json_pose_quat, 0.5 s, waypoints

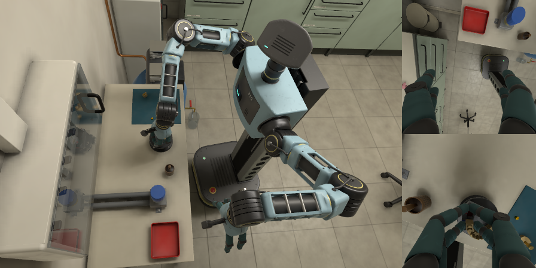R 475 23 85, 15 0 -99, 30 -95 4, 0, tips 19 -7 130, 19 7 131, -19 15 132, -19 -13 131. L 342 456 338, 0 0 -100, 0 -100 0, 112, tips 19 66 131, 19 -66 131, -19 -66 131, -19 66 131. Base. Camera 536 535 1133, -21 -42 -88, -96 24 12
{"right": {"position": [0.475, 0.023, 0.085], "rotation": [0.010, 0.985, 0.154, 0.074], "gripper": 0.000, "thumb": [0.019, -0.007, 0.130], "index": [0.019, 0.007, 0.131], "middle": [-0.019, 0.015, 0.132], "ring": [-0.019, -0.013, 0.131]}, "left": {"position": [0.342, 0.456, 0.338], "rotation": [0.001, 1.000, 0.000, -0.001], "gripper": 0.112, "thumb": [0.019, 0.066, 0.131], "index": [0.019, -0.066, 0.131], "middle": [-0.019, -0.066, 0.131], "ring": [-0.019, 0.066, 0.131]}, "base": [0.000, 0.000, 0.000]}

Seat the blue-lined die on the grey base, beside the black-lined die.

{"right": {"position": [0.475, 0.023, 0.081], "thumb": [0.019, -0.005, 0.130], "index": [0.019, 0.003, 0.129], "middle": [-0.019, 0.007, 0.129], "ring": [-0.019, -0.006, 0.130]}}
